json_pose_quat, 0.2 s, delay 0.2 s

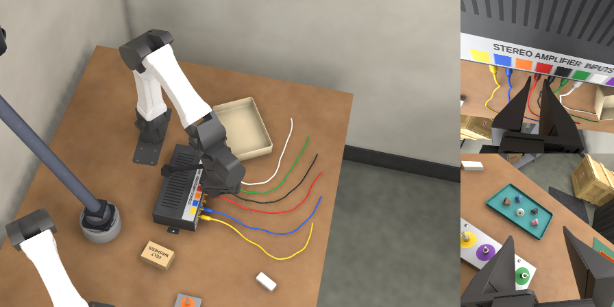R 286 -317 117, 87 17 -47, 44 -70 56, 75. L 267 120 53, 25 -1 -97, 5 100 0, 19. Camera 452 -704 1520, -9 54 -84, 98 18 1
{"right": {"position": [0.286, -0.317, 0.117], "rotation": [0.124, 0.776, 0.364, 0.500], "gripper": 0.075}, "left": {"position": [0.267, 0.120, 0.053], "rotation": [0.124, 0.026, 0.992, -0.002], "gripper": 0.019}}

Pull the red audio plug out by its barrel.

{"left": {"position": [0.266, 0.121, 0.048], "rotation": [0.123, 0.028, 0.992, -0.003]}}
